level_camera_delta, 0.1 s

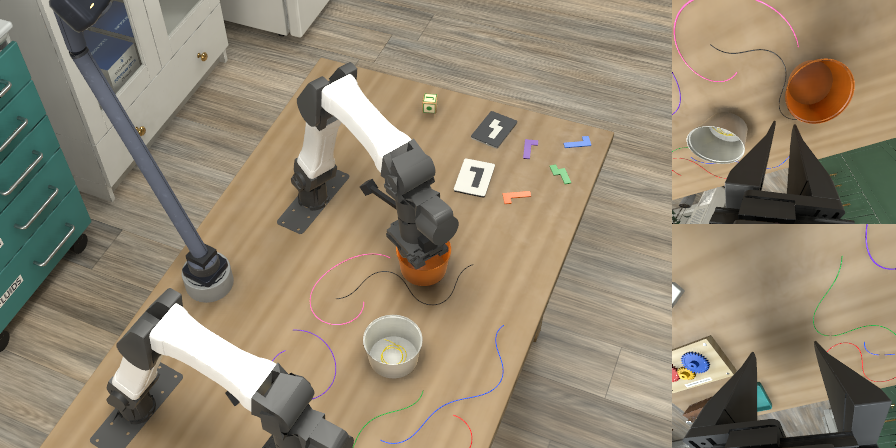R -191 1401 684, 0 100 0, 56 0 83, 75. L 39 1389 1110, 8 100 -3, 86 -6 51, 22. Camera 2318, -5 76 65, 100 7 0

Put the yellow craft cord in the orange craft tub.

L497504447498507498500
